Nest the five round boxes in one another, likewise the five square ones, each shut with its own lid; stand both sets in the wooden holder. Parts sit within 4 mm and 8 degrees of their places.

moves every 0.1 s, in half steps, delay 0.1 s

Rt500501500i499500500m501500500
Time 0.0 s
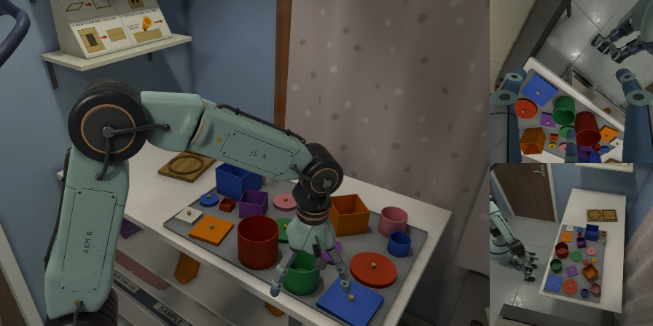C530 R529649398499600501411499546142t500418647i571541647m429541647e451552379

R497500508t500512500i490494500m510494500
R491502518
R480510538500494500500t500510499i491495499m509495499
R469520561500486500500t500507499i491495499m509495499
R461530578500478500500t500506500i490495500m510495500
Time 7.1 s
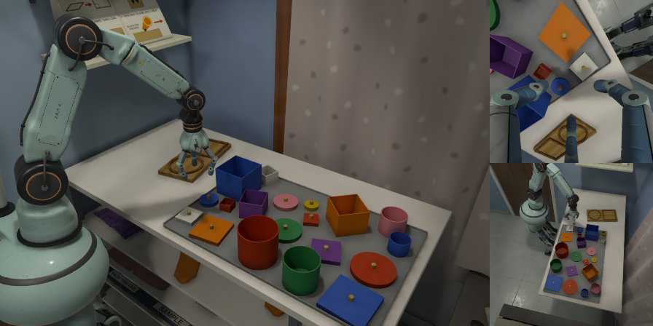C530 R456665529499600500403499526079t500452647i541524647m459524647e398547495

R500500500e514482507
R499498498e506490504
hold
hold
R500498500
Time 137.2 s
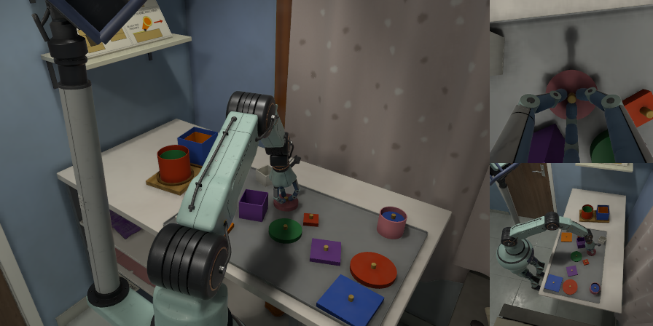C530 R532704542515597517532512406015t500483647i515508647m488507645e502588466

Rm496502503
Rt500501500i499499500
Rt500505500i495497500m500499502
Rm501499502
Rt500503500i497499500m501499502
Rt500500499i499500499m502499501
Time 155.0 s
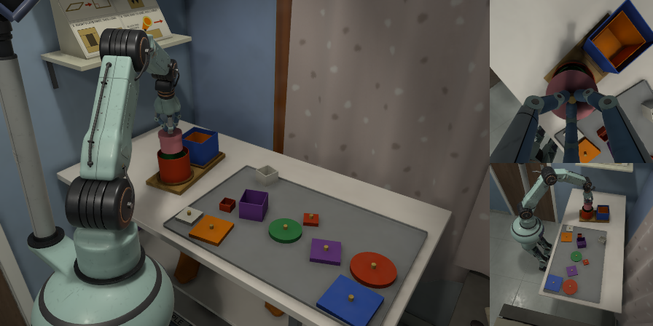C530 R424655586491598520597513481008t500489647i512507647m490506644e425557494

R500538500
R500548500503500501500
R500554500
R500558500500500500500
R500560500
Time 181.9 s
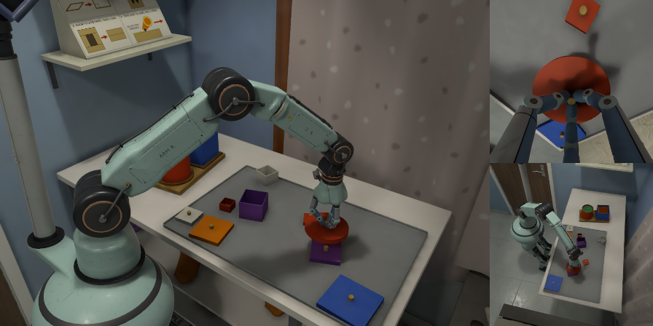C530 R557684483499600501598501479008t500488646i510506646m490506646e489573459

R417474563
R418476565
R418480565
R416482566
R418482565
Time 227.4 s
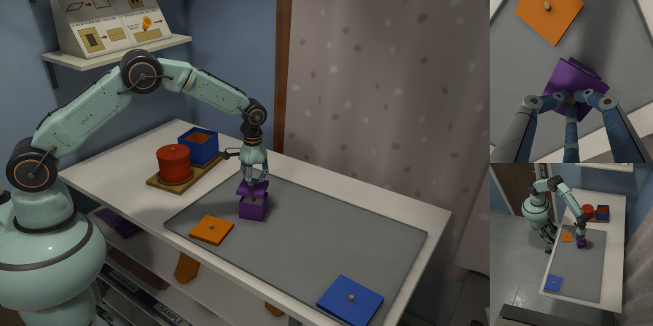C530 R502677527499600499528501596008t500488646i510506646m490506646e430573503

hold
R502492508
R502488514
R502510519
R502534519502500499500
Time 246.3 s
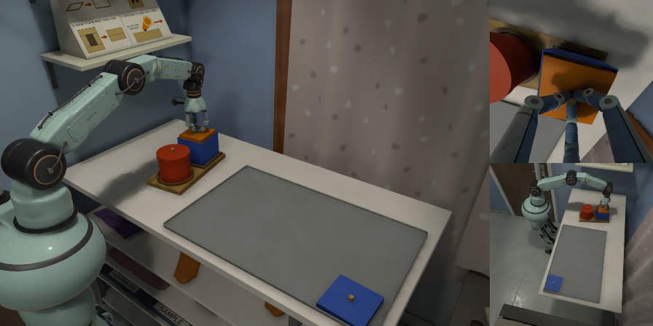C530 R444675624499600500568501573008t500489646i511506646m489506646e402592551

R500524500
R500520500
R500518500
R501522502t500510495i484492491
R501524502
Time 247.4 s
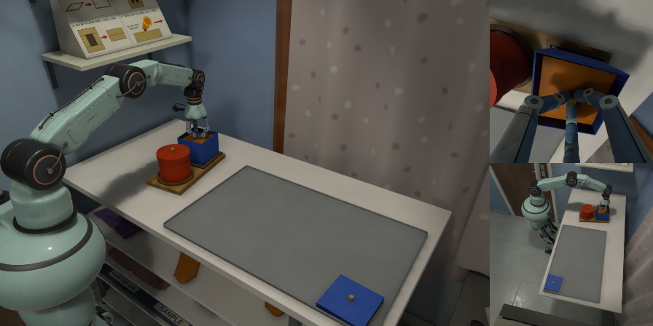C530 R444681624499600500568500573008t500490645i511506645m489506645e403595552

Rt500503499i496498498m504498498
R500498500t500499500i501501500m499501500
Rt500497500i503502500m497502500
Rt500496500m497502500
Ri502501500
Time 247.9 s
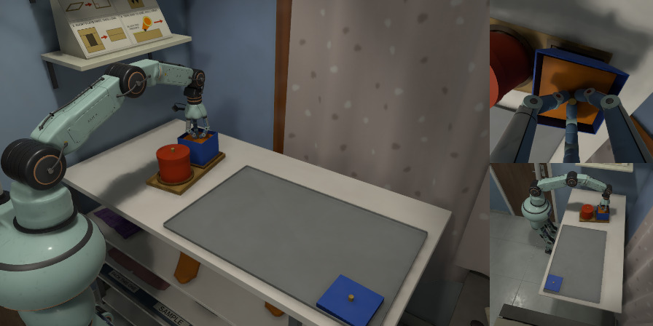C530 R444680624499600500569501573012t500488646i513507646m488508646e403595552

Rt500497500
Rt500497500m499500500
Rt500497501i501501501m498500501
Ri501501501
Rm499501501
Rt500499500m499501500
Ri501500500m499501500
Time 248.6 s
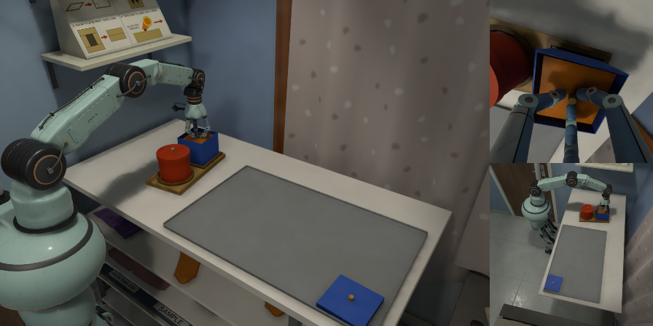C530 R444680624499600500569501573021t500481646i516509647m484509646e403594552

hold
hold
R500502500
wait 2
R500492500
R502480499
R503464496
R507454486
R518458463501502497500
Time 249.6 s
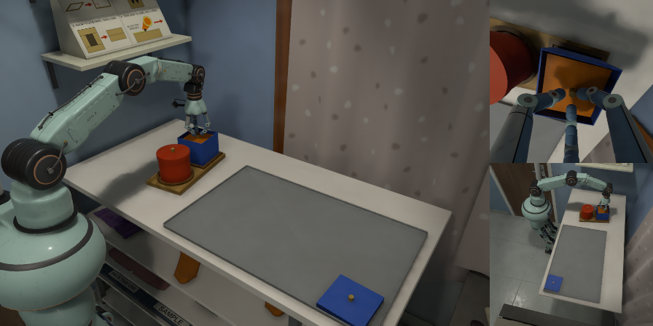C530 R445675624499600500568501573022t500481646i516509646m484510646e403592551

R531468439501506497500
R540488426502508499500t500503499i495498498m504497498
R543508422503508496500t500502500i498499500m502499500
R539526431503506496500t500504499i495497498m505497498
R530534442501504497500t500500501i501500501m500500501
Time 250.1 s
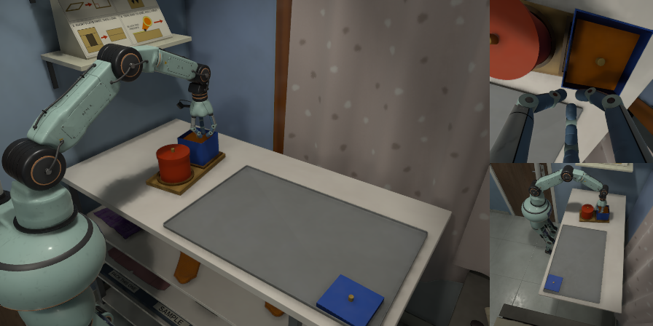C530 R454671606502600503573497569017t500483646i514508646m486508646e405577540

R521530459t500503499i496498498m504498498
R511518477t500499500i502501501m498501501
R505510491t500499500
Rm498501502
hold
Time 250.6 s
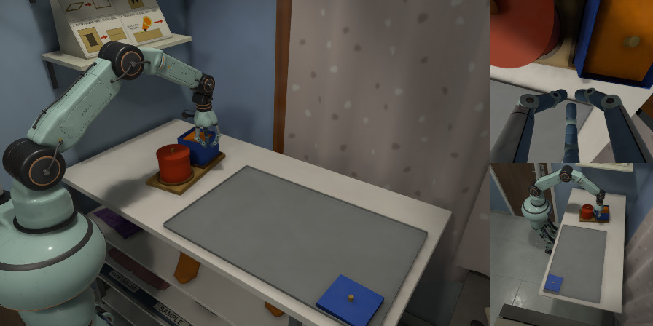C530 R458677598502600503573497568015t500484646i513507646m487508646e407575536

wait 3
B500496500
B500490500
B500484500
B500478500
B501473500
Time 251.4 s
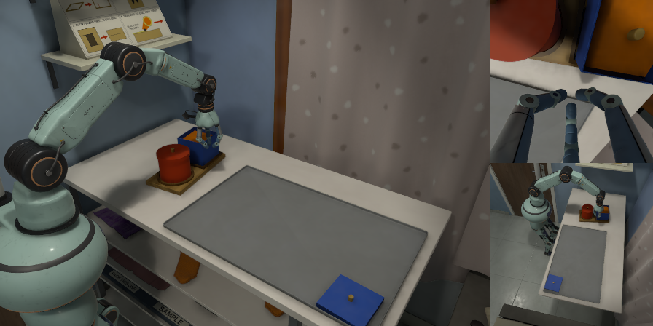C530 R461677596502600502573497568017t500483646i514508646m486508647e410575534

B501470500
B501467500
B500466500
B500466500
B501469500
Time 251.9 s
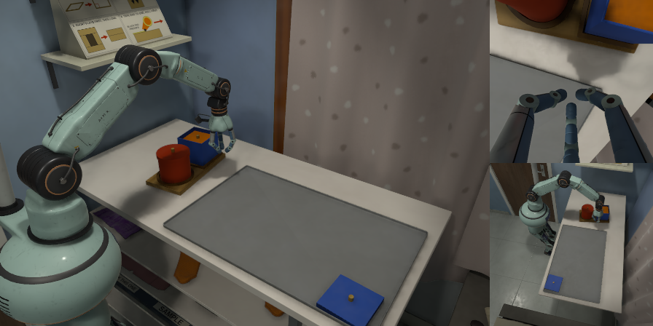C530 R475677586502600503573497568017t500483646i514508646m486508647e424575524

B501472500
B500476500
B500481500
B500488500
B500494500
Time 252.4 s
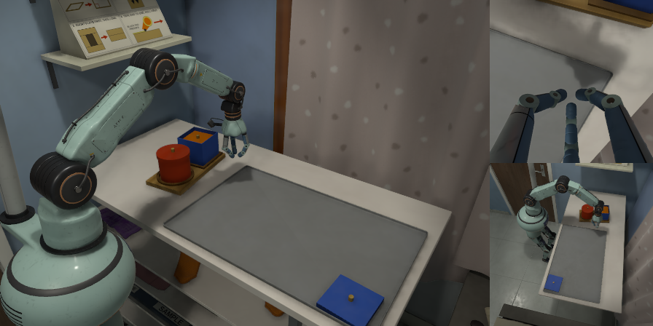C530 R487677577502600503573497568017t500483646i514508646m486508647e436575516

hold
hold
hold
hold
R507500488
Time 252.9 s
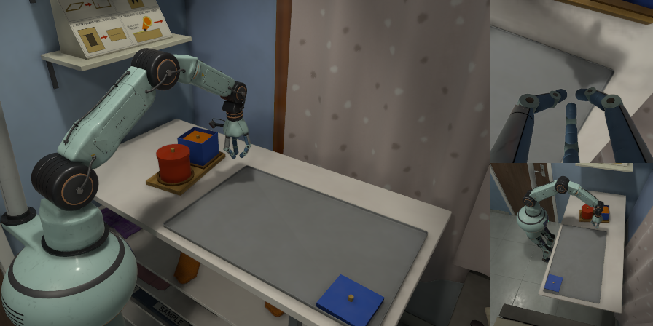C530 R488677577502600503573497568017t500483646i514508646m486508647e437575515

R514500474
R527502450
R539508429
R547510416
R550514408500502500500
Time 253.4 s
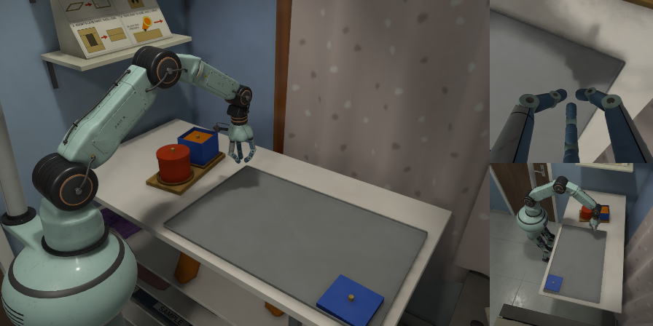C530 R493678566502600503573496568017t500483646i514508646m486508647e440572510

R549514406
R551514406499502498500
R550514408501502497500
R549514406
R549512406500504500500
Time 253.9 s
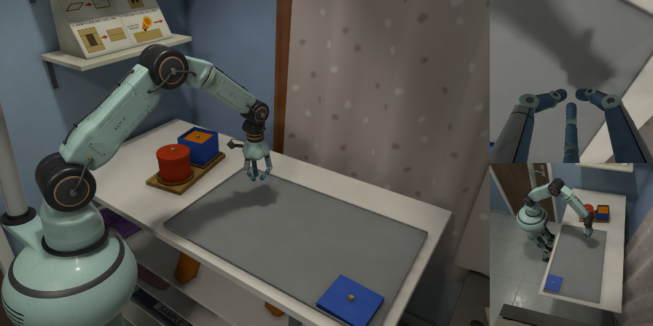C530 R507681541503600504575495567017t500483646i514508646m486508647e447568498

R549512406
R549514406499504498500
R547514407501504497500
R547512407501504497500
R548512405
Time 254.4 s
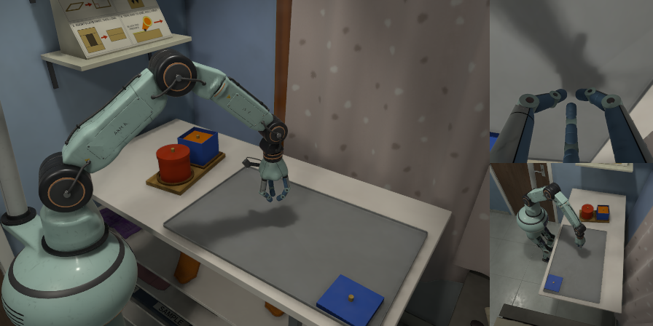C530 R521685515504600505577494564017t500483646i514508646m486508647e454569486

R549512406499504498500
R550512408501504497500
R551512406501504497500
R549510406501504497500
R547512407
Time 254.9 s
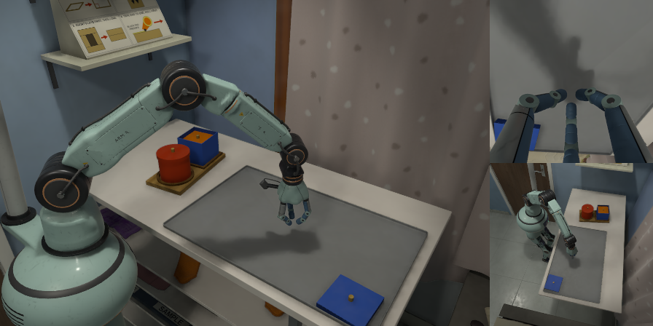C530 R534688489506600506579492561017t500483646i514508646m486508647e462573473

R550512408499504498500
R550512408
R549512406501504497500
R551512406
R551514406501504497500
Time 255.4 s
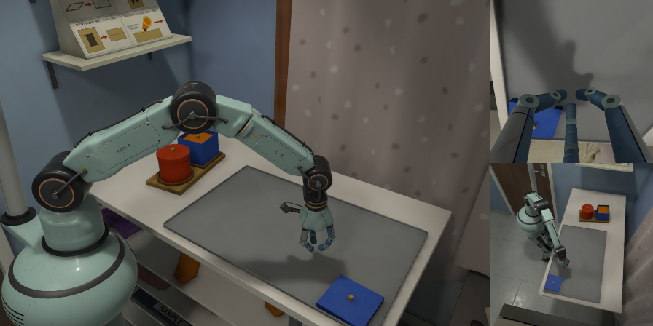C530 R548691464507600507580490559017t500483646i514508646m486508647e470582459

R550514408
R550514408
R549514415499502498500
R544514424
R532510445
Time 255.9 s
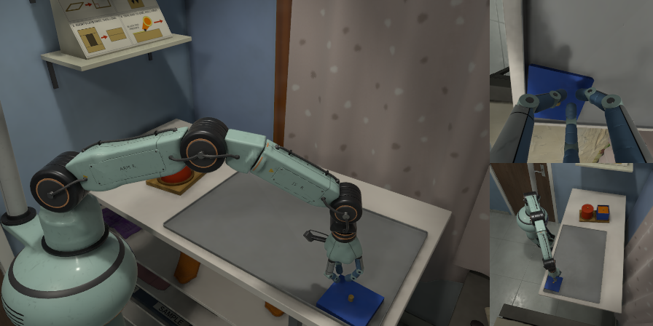C530 R562695438508599507582489557017t500483646i514508646m486508647e477600445

R521506464
R510502484
hold
hold
hold
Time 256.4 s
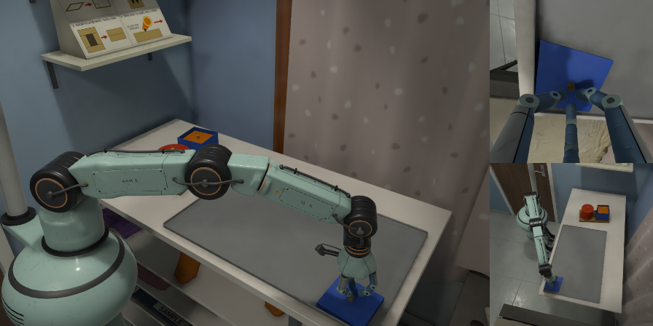C530 R567697430509599507582489557017t500483646i514508646m486508647e479611440

hold
R499510503
R495520504
R495528504
R497528504502500499500
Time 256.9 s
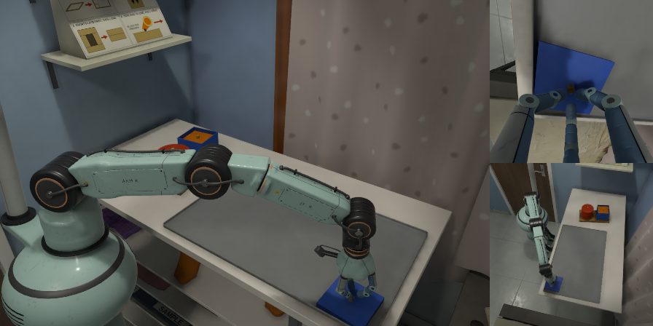C530 R566699430509599507582489557017t500483646i514508646m486508647e479611440

R499524503
R500518500
R500510500
Rt500500501
Rt500499501
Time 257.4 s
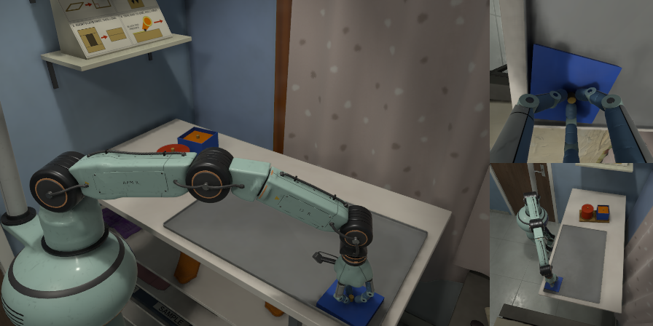C530 R566704431509599508582488556016t500484646i514508646m486508647e479614440

hold
Rt500503501i496498500m505497500
hold
R501506502t500504500m505497499
Rt500505500i501500500m501499499
Rt500502499i496498498m505497497
Rt500506497i489494495m512494494
Rt500510494i483491490m518490489
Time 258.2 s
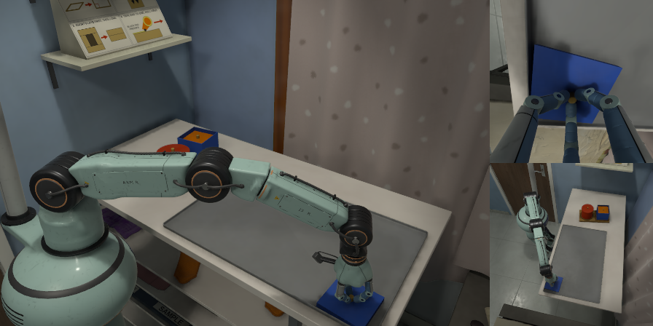C530 R566704431509599508582488556010t500488646i512507647m489506647e479614440

Rt500511494i483491490m518490489
Rt500511494
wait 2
R501492502
R498478505
R485466525
R471460547
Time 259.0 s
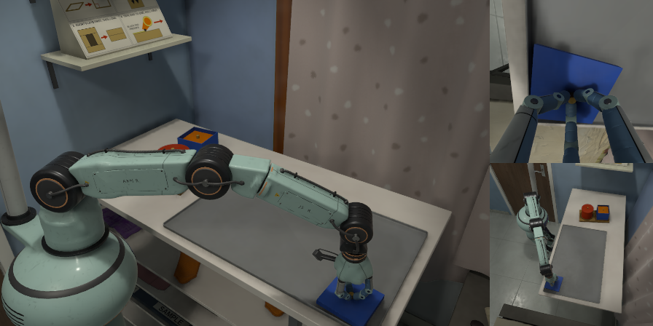C530 R565701432509599508582488556008t500489646i511506646m490505647e479612440

R458458566
R448458577
R444460584
R447464584501498502500
R445468585
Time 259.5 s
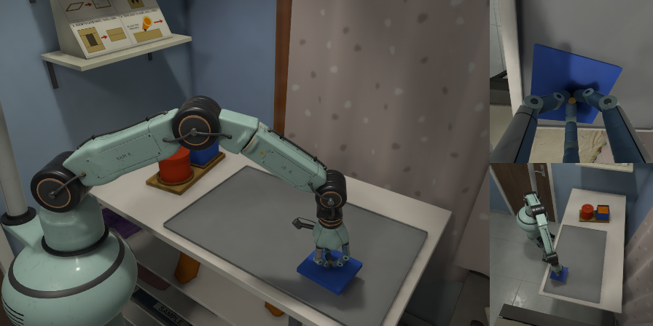C530 R553690451510599507582488557008t500489646i511506646m490505647e472587451

R445470585501498502500
R446472587
R446474587501498502500
R444474588501496502500
R444476588
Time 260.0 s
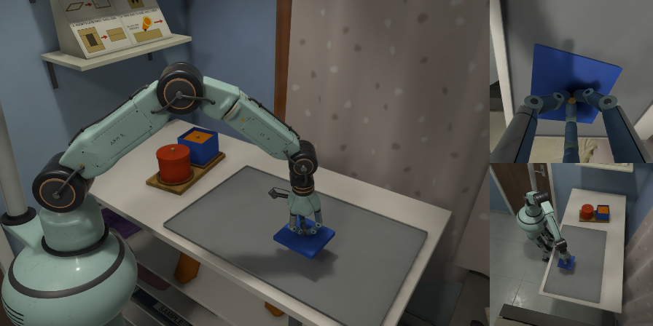C530 R538682475509599508581488558008t500489646i511506646m490505647e462571464

R444478588501496502500
R444480588
R444480588500496500500
R445482590500496500500
R445484590501496502500m518492490
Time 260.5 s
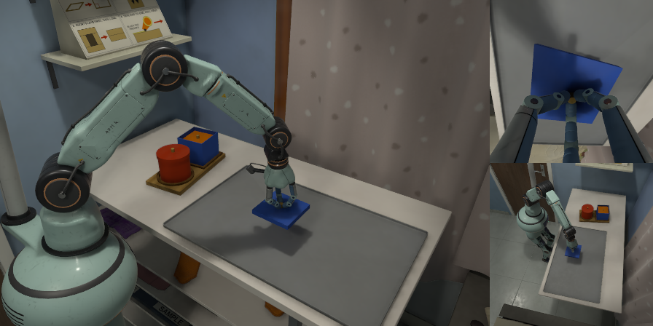C530 R522676500509599508578488561008t500489646i511506646m490505647e451561475

R444484588503496501500
R444484588503496501500
R444486588500496500500
R445488590500496500500
R444488592501496502500
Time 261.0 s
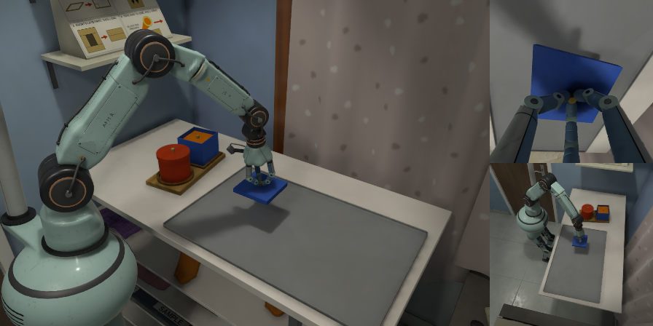C530 R507672524509599508576488564008t500489646i511506646m490506647e441556485

R443490591501496502500
R445490590502496499500
R445490590502496499500
R445492590501496502500
R443494591501496502500
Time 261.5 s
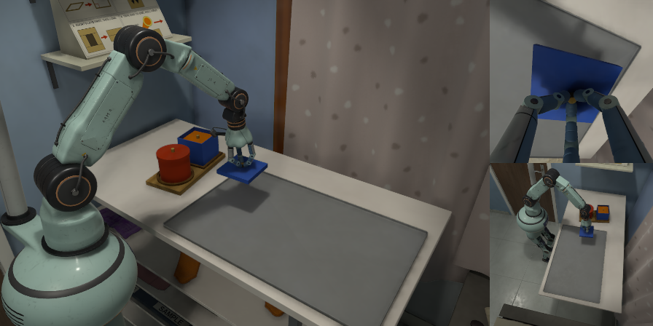C530 R491669549508599509574488566008t500489646i511506646m490506647e434556495

R445494590502496499500
R443494591502496499500
R444496588501496502500
R447496589501496502500
R445496590
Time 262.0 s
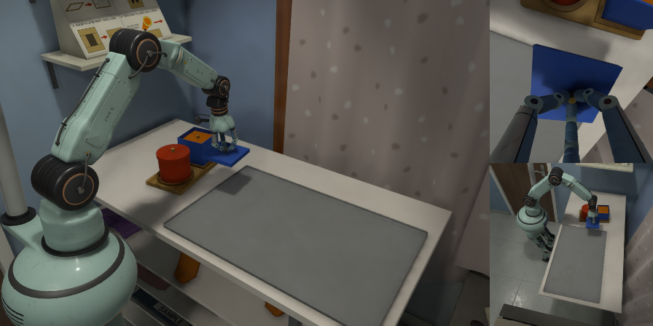C530 R476668574508599509571488569008t500489646i511506646m490506647e427560507

R445498590502496499500
R444500592
R445500590
R445500590501498502500
R443500591501496502500
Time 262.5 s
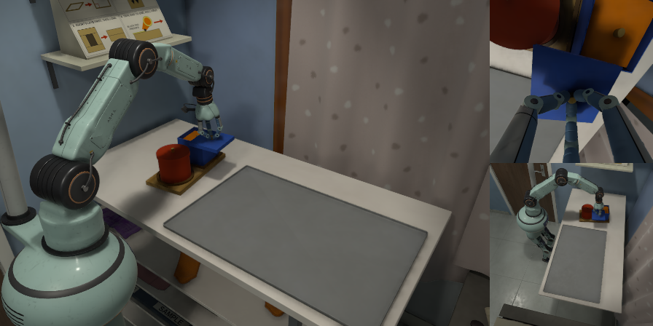C530 R462668596508599509570488571008t500489646i511506646m490506647e422569520

R446500587
R447500584502498499500
R452502577
R466502555
R480502533i483492489
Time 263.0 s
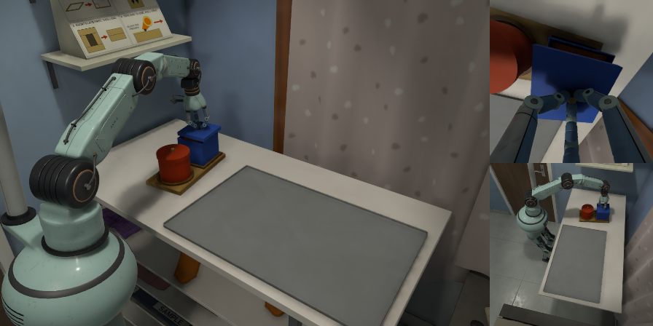C530 R446668622507599509568488572008t500489646i511506646m490506647e416586534

R493500514
hold
hold
R500508500499500498500
R499516498496500497500
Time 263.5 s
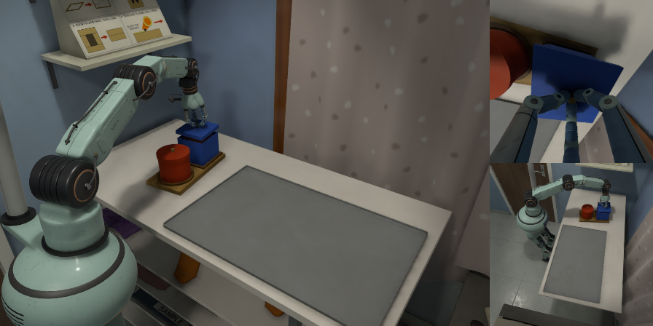C530 R445668624507599510568488572008t500489646i511506646m490506647e415591536

R497522499496500500500
R497522499497500499500
R500522500
R500518500
R502520499
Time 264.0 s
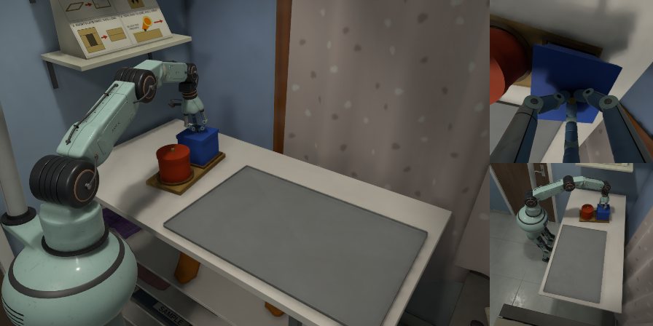C530 R444674624509599507568489572008t500489645i511507646m490506647e414594538

R500524500
R501524502
R501520502
R501520502
Rt500509496i483492490m518491489
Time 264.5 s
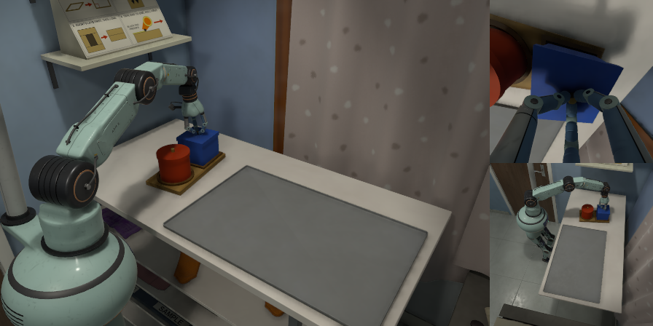C530 R444676624509599508568488572007t500490645i511507646m490506647e414595538

R501518502498500501500t500510495i484491491m517490489
hold
hold
R501508502
R501500502t500508496i488493493m513492492
R501498502t500503499i496497498m505497498
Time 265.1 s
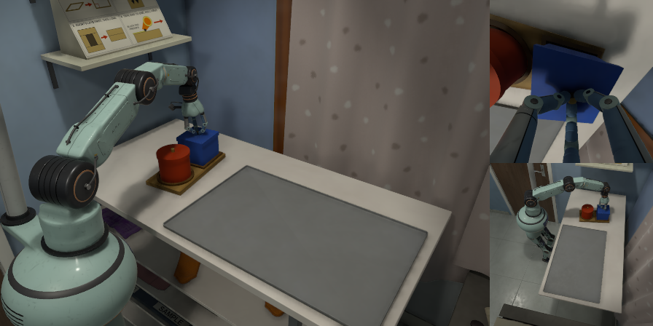C530 R444676624509599507568489572007t500490645i511507646m490506647e414596538

Rt500499500i501501500m499501500
Rt500498500i502502500m498502500
Rt500496500i503503500m496503500
Rt500497500i503502500
Rt500497500i501501500
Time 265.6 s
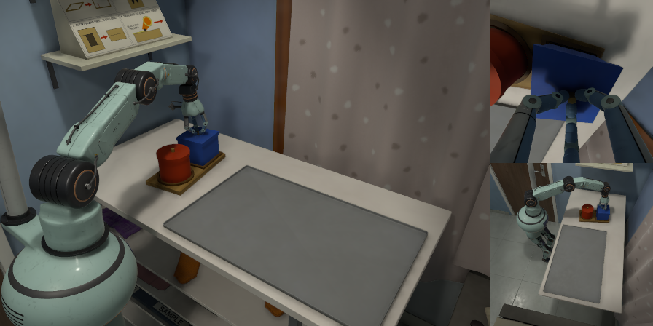C530 R444676624509599507568489572013t500487645i514508646m487507647e414595538

hold
Rt500497500
hold
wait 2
R500488500
R499474498
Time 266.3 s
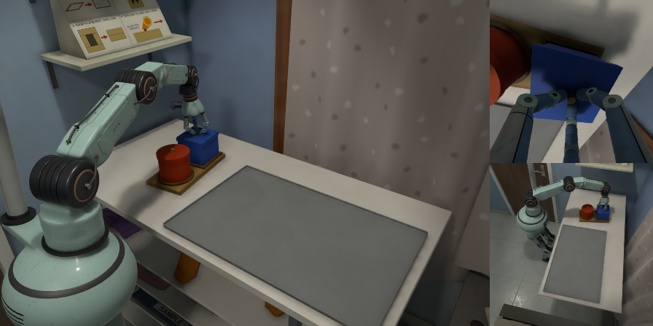C530 R444676624508599507568489572018t500483645i515509646m485509647e414595538

R495466494t500500501i501500500m499501500
R489466485t500499501
R471472465
R453482442t500503501i497498501m505496500
R445490424502498499500
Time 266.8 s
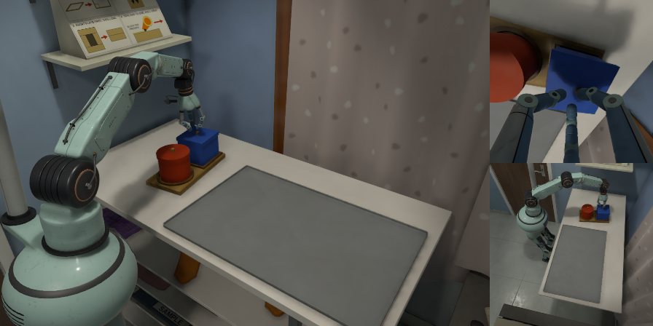C530 R440668619509599507568489572020t500482646i516509646m484510647e412585534

R441494415504496498500t500504500i496498500m506496499
R441498413504492498500t500505500i495497499m506497499
R443502412505490496500t500505500i495497499m505497499
R447506410506488495500t500504500i496497500m505497500
R451508404509486496500t500505500i496498500m504498500
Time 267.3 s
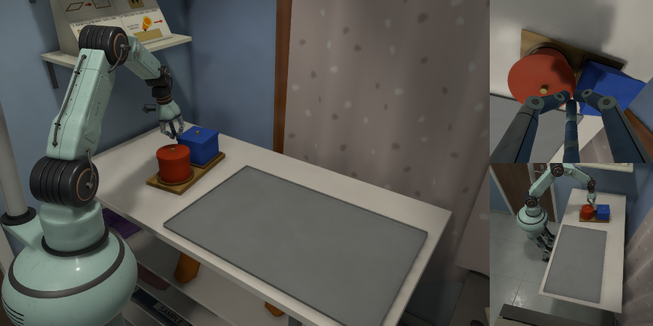C530 R424667596512598513563482576004t500490647i509505646m493504647e404559518

R455514404509484496500t500505500i496498500m503498500
R461520403508484494500t500505500i495497500
R468536409508486494500t500504498i495497498m506496497
R474548417509488496500t500505497i494496496m508495496
R483548444506490499500t500505497i494496496
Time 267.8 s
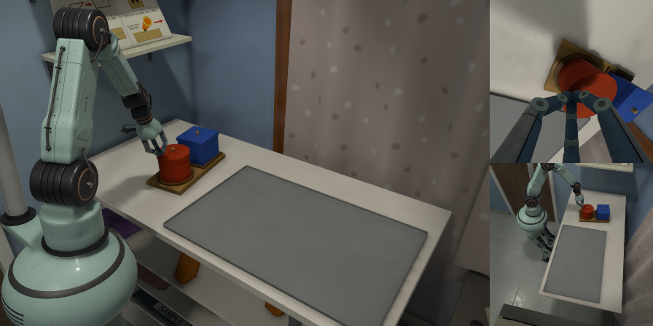C530 R414673571515596525551471581000t500492648i507504648m494504648e398545501

R491542471502494499500m507496496
R496538486502496499500
R494538487502496499500
R496536486502498499500
R496538486502498499500
